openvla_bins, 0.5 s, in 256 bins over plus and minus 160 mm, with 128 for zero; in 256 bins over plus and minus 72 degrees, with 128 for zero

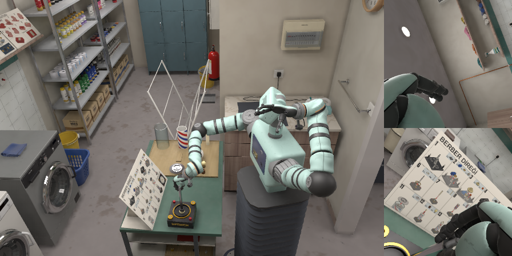R -69 339 1679, 5 82 57, -92 -18 34, 5, tips 6 30 104, 20 47 105, 4 49 106. L 276 -23 1109, -70 59 -41, 71 66 -24, 81, tips 13 10 103, 18 -89 104, 3 -90 105. Base. Camera 2340, -6 -82 -57

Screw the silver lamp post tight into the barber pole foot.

128 128 128 128 128 128 35 118 111 133 130 136 130 128 140 132 128 128 128 128 128 128 255 128 128 128 128 128 128 128 128 128 128 128 128
